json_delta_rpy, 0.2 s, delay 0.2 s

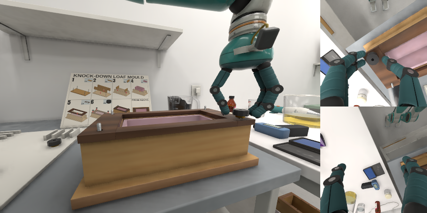R 317 -370 257, 0 -1 -100, 1 100 -1, 126, tips 0 -75 146, 12 74 147, -12 74 147. L 451 -139 131, -1 -2 -100, 22 97 -2, 37, tips 0 28 145, 12 -27 147, -12 -27 147. Base. Head 7 9. Camera 196 11 172, 98 11 -15, 12 -99 0

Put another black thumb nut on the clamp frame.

{"right": {"grip": 0.85, "thumb": {"thumb_x": 0.0, "thumb_y": 8.5, "thumb_z": 0.1}, "index": {"index_x": 0.0, "index_y": -8.6, "index_z": 0.1}, "middle": {"middle_x": 0.0, "middle_y": -8.6, "middle_z": 0.1}}, "left": {"position": {"x": 0.3, "y": 18.9, "z": 27.6}, "rotation": {"roll": 0.0, "pitch": 0.0, "yaw": -7.6}, "grip": 0.31, "thumb": {"thumb_x": 0.0, "thumb_y": 1.0, "thumb_z": 0.0}, "middle": {"middle_x": 0.0, "middle_y": -0.9, "middle_z": 0.1}}}
